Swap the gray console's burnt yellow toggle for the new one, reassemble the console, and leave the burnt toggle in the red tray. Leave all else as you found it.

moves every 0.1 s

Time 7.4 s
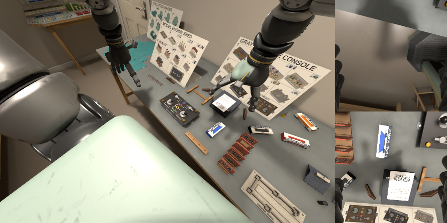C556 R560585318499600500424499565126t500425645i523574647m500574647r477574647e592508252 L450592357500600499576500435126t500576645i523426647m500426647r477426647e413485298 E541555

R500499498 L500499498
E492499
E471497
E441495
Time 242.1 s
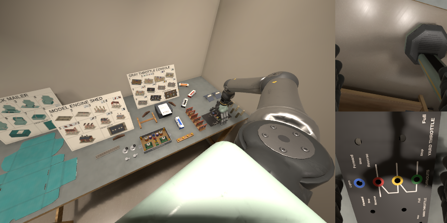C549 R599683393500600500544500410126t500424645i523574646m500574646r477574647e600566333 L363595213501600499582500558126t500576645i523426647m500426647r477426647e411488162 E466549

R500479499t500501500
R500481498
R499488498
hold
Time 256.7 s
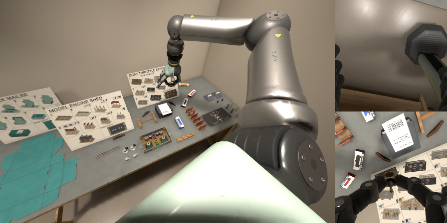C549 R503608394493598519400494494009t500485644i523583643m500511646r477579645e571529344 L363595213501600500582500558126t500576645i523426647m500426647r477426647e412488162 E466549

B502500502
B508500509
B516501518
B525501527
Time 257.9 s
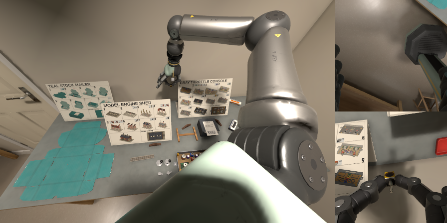C549 R503608394493598518400494494009t500485644i523583643m500511646r477579645e575529340 L363595213501600499582500558126t500576645i523426647m500426647r477426647e412488161 E466549

B553504559
B550503554
B544503548
B538503543
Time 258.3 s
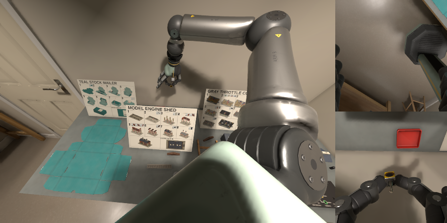C549 R504608394493598518400494494009t500485644i523583643m500511646r477579645e575529340 L363595212501600499582500558126t500576645i523426647m500426647r477426647e413488160 E466549

B531502535
B524501526
B516500518
B507500508
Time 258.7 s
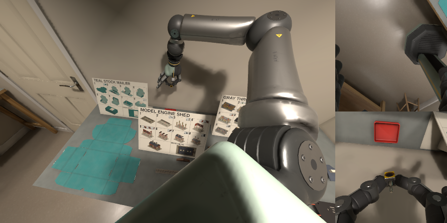C549 R504608394493598519400494494009t500485644i523583643m500511646r477579645e572529343 L364595212501600500582499558126t500576645i523426647m500426647r477426647e413488161 E466549

hold
hold
R501499498
hold
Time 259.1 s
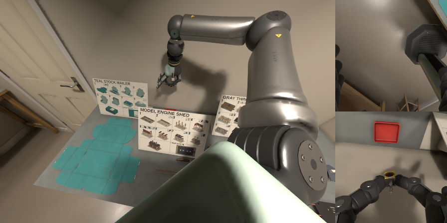C549 R503608394492598519400494494009t500485644i523583643m500511646r477579645e570529344 L363594213501600500582500558126t500576645i523426647m500426647r477426647e411488162 E466549

hold
hold
hold
hold
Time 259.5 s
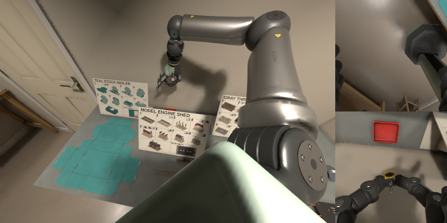C549 R503608394493598518400494494009t500485644i523583643m500511646r477579645e571529344 L363595213501600499582500558126t500576645i523426647m500426647r477426647e412488162 E466549

R501512499499500500500
R500527500498500500500
R499539501497500500500 L500500500
R499545502497500500500
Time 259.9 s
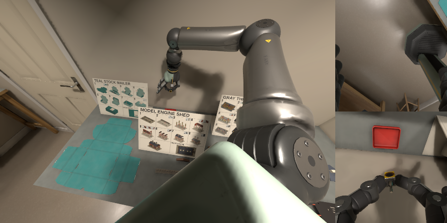C549 R503621395493599515400494494009t500485644i523583643m500511646r477579645e569534346 L363595213501600500582500558126t500576645i523426647m500426647r477426647e411488162 E466549

R499548501496500500500e488518508
R500548500496500500500e486518508
R500546500e488519507
R501545499498500500500
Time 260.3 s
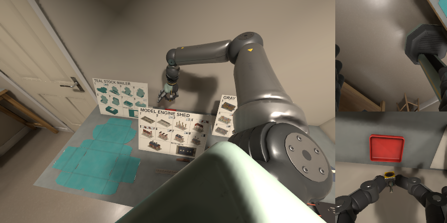C549 R502643395494599510400494494009t500485644i523583643m500511646r477579645e564542349 L363595213501600500582500558126t500576645i523426647m500426647r477426647e412488162 E466549

R500543499
R500541500
R501540500
R501538499
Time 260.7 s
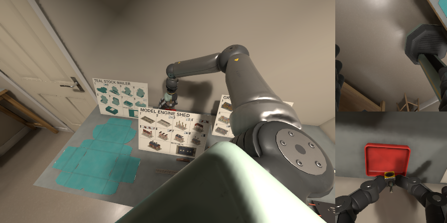C549 R502661395494599509400494495009t500485644i523583643m500511646r477579645e559552351 L363595213501600500582500558126t500576645i523426647m500426647r477426647e412488162 E466549

R501532498e493524501
R501524498
R501513499
R501503499500499500500
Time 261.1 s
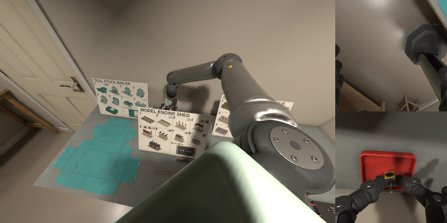C549 R502670395494599509400494494009t500485644i523583643m500511646r477579645e558559352 L363595213501600500582500558126t500576645i523426647m500426647r477426647e412488162 E466549

hold
R500499499
hold
R501501499
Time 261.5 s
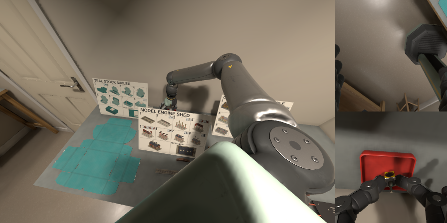C549 R502670395494599508400494494009t500485644i523583643m500511646r477579645e557559352 L363595213501600500582500558126t500576645i523426647m500426647r477426647e412488162 E466549

R501507501
R501514503
R501516502
R501514500
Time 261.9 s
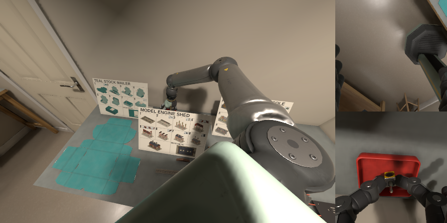C549 R502676396494599508400494494009t500485644i523583643m500511646r477579645e555562352 L363595213501600500582500558126t500576645i523426647m500426647r477426647e412488162 E466549

R501512499
R501511499
R501511499
R500509499t500509497m500486494
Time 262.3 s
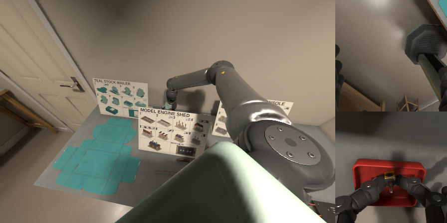C549 R502681396494599508400494494009t500485644i523583643m500511646r477579645e554566352 L363595213501600500582500558126t500576645i523426647m500426647r477426647e412488162 E466549

R500505499t500503499m500495498
R501501500t500499500m500501500
hold
R501499499t500499500
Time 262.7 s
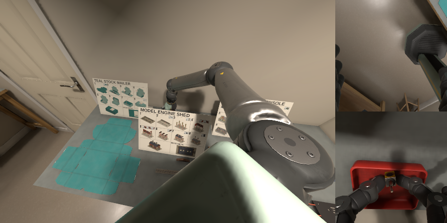C549 R502683396494599508400494494012t500484645i523583643m500513647r477579645e553567352 L363595213501600500582500558126t500576645i523426647m500426647r477426647e412488162 E466549

Rt500499500m500500499
Rt500497500m500502500
Rt500493500i500506496m500508500r500508496
Rt500493500i500511493r500516491
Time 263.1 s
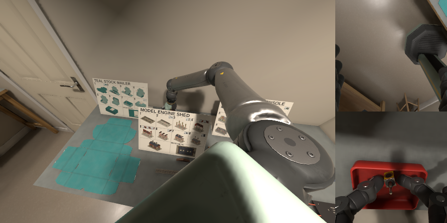C549 R502683396494599508400494494020t500480645i523585642m500517647r477582643e553567352 L363595213501600500582500558126t500576645i523426647m500426647r477426647e412488162 E466549

Rt500496500i500512492r500517490
Rt500499500i500512491m500502500r500515490
Ri500510492r500510492
Rr500507494
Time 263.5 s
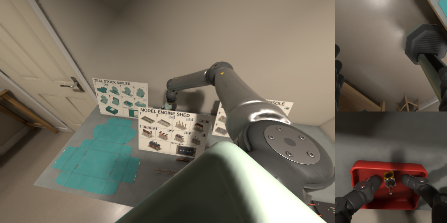C549 R502683396494599508400494494026t500477645i523598633m500521647r477598633e553567352 L363595213501600500582500558126t500576645i523426647m500426647r477426647e412488162 E466549

Ri500505496
hold
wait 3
R501500500
hold
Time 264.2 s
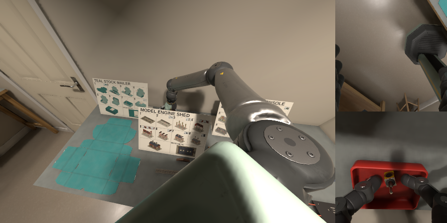C549 R502683397494599508400494494026t500477645i523603629m500521647r477602630e553567352 L363595213501600500582500558126t500576645i523426647m500426647r477426647e412488162 E466549

hold
R500499499
hold
R501497499
R501488499
R501477499
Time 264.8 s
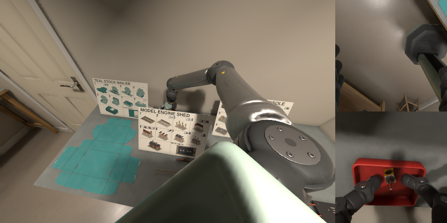C549 R502681397494599508400494494026t500477645i523603629m500521647r477602630e554566352 L363595213501600500582500558126t500576645i523426647m500426647r477426647e412488162 E466549

R501467499500501501500e508480501
R500461499
R500456500
R500452499
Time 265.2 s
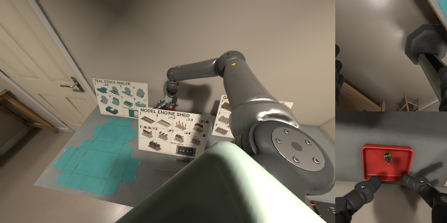C549 R502662397493599509400493494026t500477645i523603629m500521647r477602629e559557352 L363595213501600500582500558126t500576645i523426647m500426647r477426647e411488162 E466549

R501450499
R500450498
R500450496501498499500e506475496
R500450494502497499500e507476495
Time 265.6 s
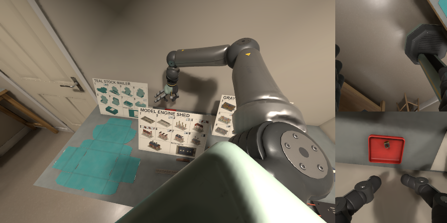C549 R502643396493599510400494493026t500477645i523603629m500521647r477602629e564546350 L363595213501600499582500558126t500576645i523426647m500426647r477426647e411488162 E466549

R500451491503497500500e509478494
R499450489504495500500e510478493
R499451488505494500500
R499454488504495500500e507478492
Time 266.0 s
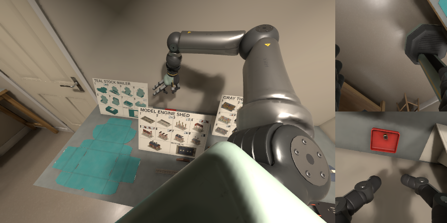C549 R502621392492598516401494486026t500477645i523603629m500521647r477602629e570537347 L363595213501600500582500558126t500576645i523426647m500426647r477426647e411488162 E466549

R499462490504496500500e504478492
R500473493503497500500e503482493
R501486495501498500500e501492497
R500495498
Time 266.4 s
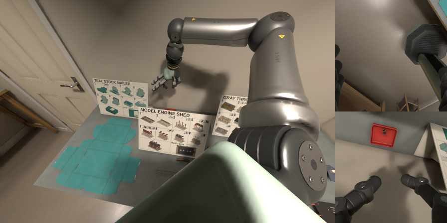C549 R501609389491598520402495480026t500477645i523603629m500521647r477602629e573530344 L363595213501600500582500558126t500576645i523426647m500426647r477426647e411488162 E466549

hold
hold
R501499499
B498496498
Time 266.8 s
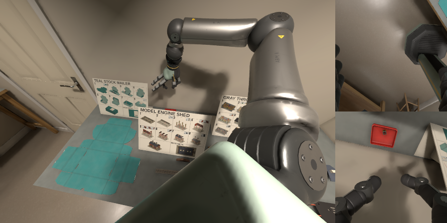C549 R501609389491598519402495480026t500477645i523603629m500521647r477602629e573530344 L363595213501600500582500558126t500576645i523426647m500426647r477426647e411488162 E466549

B493490493
B488482489
B484475484
B480468480
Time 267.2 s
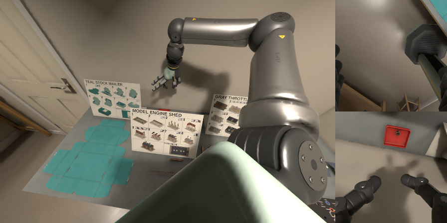C549 R502609389491598520402495480026t500477645i523603629m500521647r477602629e572530344 L364595213501600500582499558126t500576645i523426647m500426647r477426647e412488161 E466549

B476462475
B472457472
B469453470
B466448467
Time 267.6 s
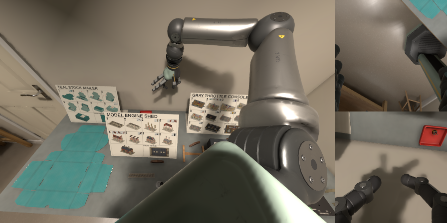C549 R502609389491598519402495480026t500477645i523603629m500521647r477602629e574530343 L363595212501600500582499558126t500576645i523426647m500426647r477426647e412488161 E466549

B464446465
B463444463
B461442462
B462443463
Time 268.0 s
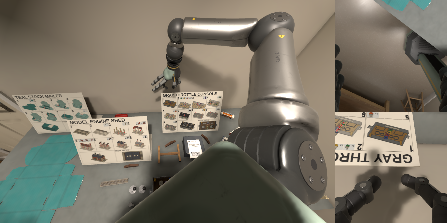C549 R501609389491598519402494480026t500477645i523603629m500521647r477602629e567530344 L363595212501600499582500558126t500576645i523426647m500426647r477426647e408488160 E466549

B462443462
B463445463
B465448466
B467450468
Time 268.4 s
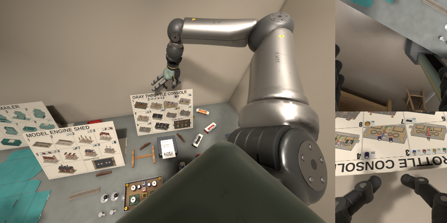C549 R501609389490598519402494480026t500477645i523603629m500521647r477602629e568530344 L363595213501600499582500558126t500576645i523426647m500426647r477426647e408488160 E466549

B471456471
B474460474
B478466478
B482472482
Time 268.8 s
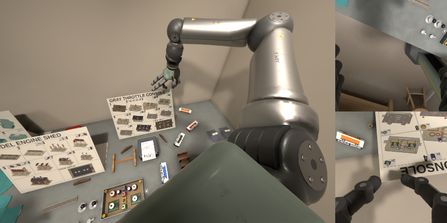C549 R501609389490598519402494480026t500477645i523603629m500521647r477602629e569530344 L363594213500600499582500558126t500576645i523426647m500426647r477426647e408488161 E466549

B487479486
B491485491
B496493496
hold
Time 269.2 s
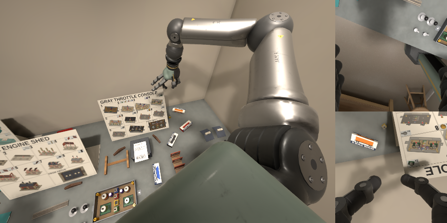C549 R501609389490598519402494480026t500477645i523603629m500521647r477602629e571530344 L362594213500600499582500558126t500576645i523426647m500426647r477426647e410488162 E466549

hold
hold
hold
hold
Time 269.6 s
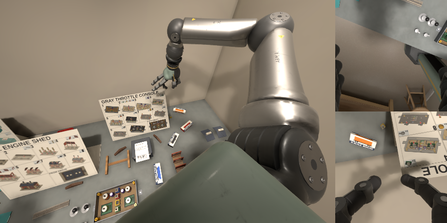C549 R502609389491598519402495480026t500477645i523603629m500521647r477602629e573530344 L363595213501600500582500558126t500576645i523426647m500426647r477426647e412488162 E466549

hold
hold
hold
hold
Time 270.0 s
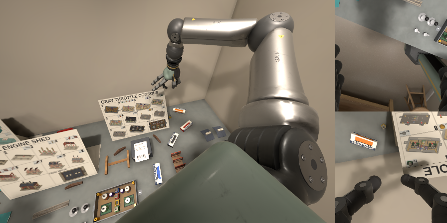C549 R501609389491598519402495480026t500477645i523603629m500521647r477602629e572530344 L363595213501600500582500558126t500576645i523426647m500426647r477426647e411488162 E466549

R506504498500486500500
R514509496500472499500
R520513496500462499500
R522517497500455499500
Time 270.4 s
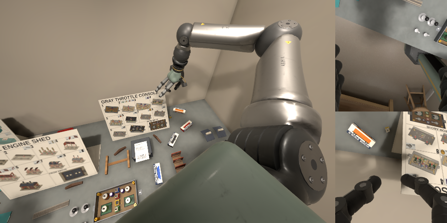C549 R507614388484598514421496439026t500477645i523603629m500521647r477602629e580533342 L363595213501600500582500558126t500576645i523426647m500426647r477426647e411488162 E466549

R519524498500452500500e515511496
R514531501501451500500e508515500
R508538504501451501500e500520505
R505545506500452502500e490523510
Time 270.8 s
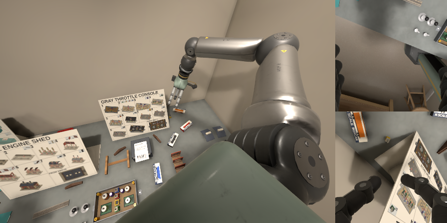C549 R512629389477597500483496402026t500477645i523603629m500521647r477602629e584540342 L363595213501600500582500558126t500576645i523426647m500426647r477426647e411488162 E466549

R502548508500453504500e482524513
R500551509500453504500e470521516
R498552509499455504500e459523519
R496550508499460503500e450526516
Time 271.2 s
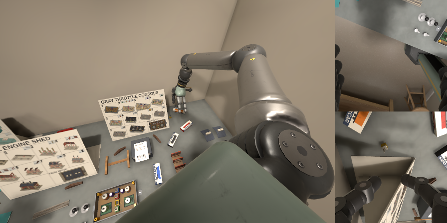C549 R511652393476596482548496412026t500477645i523603629m500521647r477602629e571551348 L363595213501600500582500558126t500576645i523426647m500426647r477426647e411488162 E466549

R495547505499471502500e454526512
R493540502500482502500e466527507
R493531499501492501500e479523503
R495525498e486519501
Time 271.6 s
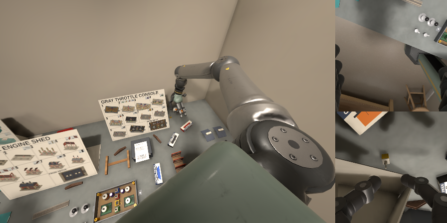C549 R509668394480595476567496426026t500477645i523603629m500521647r477602629e557561352 L363595213501600500582500558126t500576645i523426647m500426647r477426647e412488161 E466549

R497513498
R499503499
hold
R501499499500500500500
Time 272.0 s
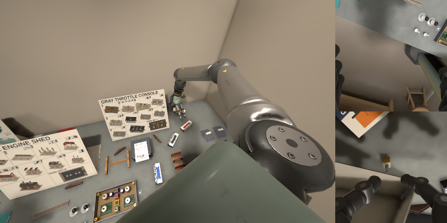C549 R508671394479595477567497426026t500477645i523603629m500521647r477602629e555564352 L363595213501600500582500558126t500576645i523426647m500426647r477426647e411488162 E466549

hold
R500501499500501499500
R495510498501504496500
R490519498502507493500
